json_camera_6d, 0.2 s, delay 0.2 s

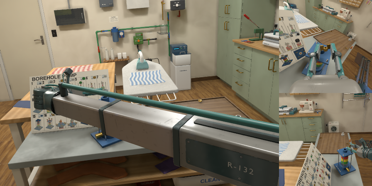R -184 -6 1025, 71 -11 70, 70 -7 -71, 30. Camera 581, -8 -93 -35
{"arm": {"position": [-0.184, -0.006, 1.025], "rotation": [-0.129, -0.991, -0.023, 0.696, -0.074, -0.714], "gripper": 0.030}}

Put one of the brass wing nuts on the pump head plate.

{"arm": {"position": [-0.214, 0.010, 1.077], "rotation": [-0.078, -0.937, -0.341, 0.706, 0.190, -0.682], "gripper": 0.022}}
